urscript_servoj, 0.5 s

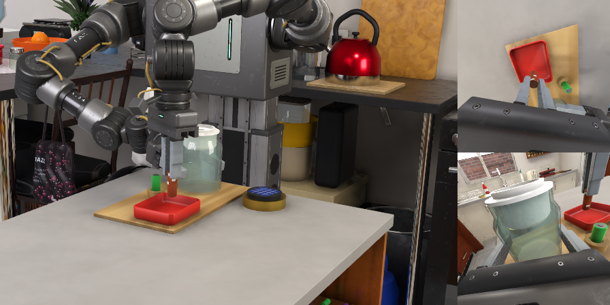R joints 71 9 -116 102 24 -25 -111, 473 192 935, 34 92 -18, 94 -35 0, 93. L joints 110 15 -127 70 -67 29 116, 637 221 973, 0 0 -100, -48 -88 0, 16. Torso joints 721. Camera 1824 941 1363, -86 -44 -25, -46 89 3
servoj([1.2467, 0.1484, -2.0188, 1.7761, 0.4147, -0.4286, -1.9411]) # right
rq_move(39) # right
servoj([1.9179, 0.2552, -2.2121, 1.2171, -1.1657, 0.5014, 2.0281]) # left
rq_move(218) # left
set_torso([0.721])

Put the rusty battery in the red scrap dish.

servoj([1.2445, 0.1487, -2.0196, 1.7741, 0.4196, -0.4250, -1.9466]) # right
rq_move(65) # right
servoj([1.8632, 0.2585, -2.2079, 1.2114, -1.1384, 0.4574, 2.0348]) # left
rq_move(234) # left
